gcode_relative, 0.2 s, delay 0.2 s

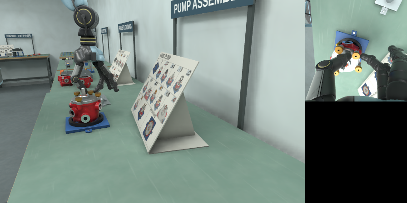R 526 -133 130, -5 -1 -100, 99 15 -5, 24, tips 0 -25 175, 30 99 174, 0 22 177, -30 101 174. Base. Camera 378 -1063 338, 40 87 -28, 91 -42 -2

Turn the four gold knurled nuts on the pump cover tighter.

G91 G1 X0.0 Y0.0 Z0.0 A0.0 B0.0 C0.0 S28.2
M100 (thumb) 0.0 -1.2 -0.2
M100 (index) 0.0 7.6 -5.4
M100 (middle) 0.0 1.0 -0.3
M100 (ring) 0.0 6.7 -4.6
